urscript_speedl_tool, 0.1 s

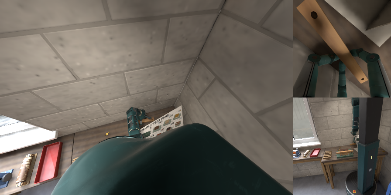R -54 914 343, 1 100 -6, -81 -3 -58, 26, tips 0 -16 147, 28 16 153, -13 8 147. Base. Camera 968, 0 83 55, 100 0 0

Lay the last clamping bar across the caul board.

speedl(in_tool([-0.038, 0.097, -0.022, -0.04, -0.03, 0.04]), a=5)
rq_move(235)
set_thumb([0.000, -0.039, 0.017])
set_index([0.044, 0.025, 0.041])
set_middle([-0.041, 0.028, 0.034])
set_base([0.000, 0.000, 0.00])
